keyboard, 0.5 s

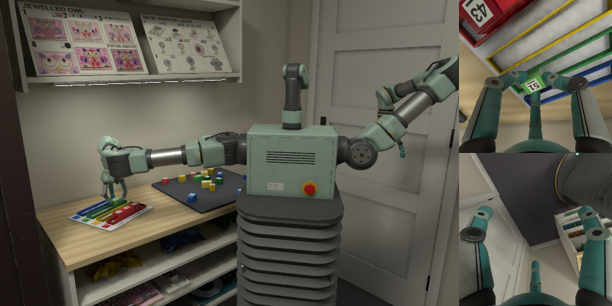R 622 346 1301, 0 100 0, -98 0 19, 142, tips 0 -82 147, 71 41 147, -71 41 147. L -501 545 1317, -1 100 2, -46 1 -89, 28, tips 0 21 146, 20 -12 147, -20 -12 146. Base. Camera 584, 0 25 97, 100 1 0

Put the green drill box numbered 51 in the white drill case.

L> d2 r20 w1 z4 thumb 0 6 0 index 9 -4 3 middle -9 -4 3
